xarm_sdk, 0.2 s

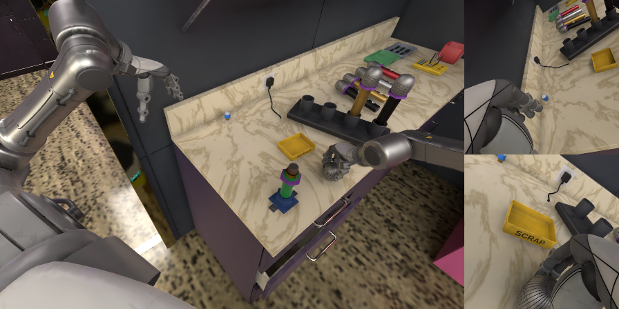R 716 10 34, 0 0 -100, 76 65 0, 45, tips 14 21 134, 25 80 135, 7 83 135, -11 76 132. L 443 452 298, 0 0 -100, -100 0 0, 104, tips 9 10 133, 25 -112 135, 6 -113 135, -11 -113 131. Base. Camera 123 44 639, 58 36 -73, 52 -85 0
right.set_servo_cartesian([716.0, 10.2, 34.3, 180.0, -0.1, 130.7])
right.set_gripper_position(366)
right.move_thumb(13.7, 20.9, 133.9)
right.move_index(25.2, 80.5, 135.4)
right.move_middle(6.7, 83.0, 135.4)
right.move_ring(-11.1, 76.3, 131.5)
left.set_servo_cartesian([442.5, 451.8, 298.4, 179.9, -0.1, -90.0])
left.set_gripper_position(850)
left.move_thumb(8.8, 9.9, 133.1)
left.move_index(24.9, -112.5, 134.8)
left.move_middle(6.5, -112.5, 135.3)
left.move_ring(-11.4, -113.3, 131.3)
base.move(0.0, 0.0, 0.0)

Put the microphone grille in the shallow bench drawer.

right.set_servo_cartesian([715.6, 10.5, 33.9, 180.1, -0.1, 130.7])
right.set_gripper_position(244)
right.move_thumb(13.7, 33.9, 131.4)
right.move_index(24.7, 73.0, 133.9)
right.move_middle(6.7, 77.5, 134.4)
right.move_ring(-11.2, 77.0, 131.6)
left.set_servo_cartesian([442.5, 451.9, 298.4, 180.0, -0.1, -90.0])
left.set_gripper_position(816)
left.move_thumb(9.3, 5.9, 134.1)
left.move_index(24.9, -108.5, 135.8)
left.move_middle(6.5, -108.5, 135.3)
left.move_ring(-11.4, -108.8, 131.3)
base.move(0.1, -0.1, 0.0)
